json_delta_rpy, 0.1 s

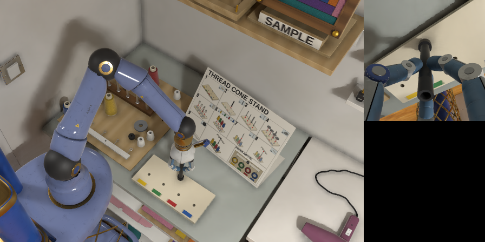R 380 -237 107, 0 0 -100, -89 -45 0, 10, tips 0 -11 146, 12 5 146, -10 10 146. Base. Camera -275 -647 1439, 50 32 -80, 59 -81 4

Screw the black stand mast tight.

{"arm": {"rotation": {"roll": -0.1, "pitch": -0.1, "yaw": -4.1}, "grip": 0.00, "middle": {"middle_x": 0.1, "middle_y": -1.0, "middle_z": 0.0}}}
